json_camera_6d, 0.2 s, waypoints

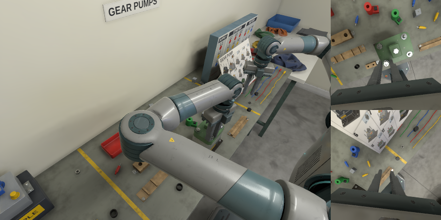R 444 -98 1006, -4 72 69, 98 16 -11, 30. L 194 110 794, -4 72 69, 81 -38 45, 27. Base. Camera 777, 4 -72 -69
{"right": {"position": [0.444, -0.098, 1.006], "rotation": [0.191, -0.674, 0.714, 0.981, 0.162, -0.110], "gripper": 0.030}, "left": {"position": [0.194, 0.110, 0.794], "rotation": [-0.587, -0.578, 0.567, 0.808, -0.381, 0.449], "gripper": 0.027}, "base": [0.000, 0.000, 0.000]}

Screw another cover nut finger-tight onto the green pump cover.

{"right": {"position": [0.444, -0.098, 1.006], "rotation": [0.191, -0.674, 0.714, 0.981, 0.162, -0.110], "gripper": 0.030}, "left": {"position": [0.194, 0.110, 0.793], "rotation": [-0.934, -0.274, 0.228, 0.354, -0.636, 0.686], "gripper": 0.027}, "base": [0.000, 0.000, 0.000]}
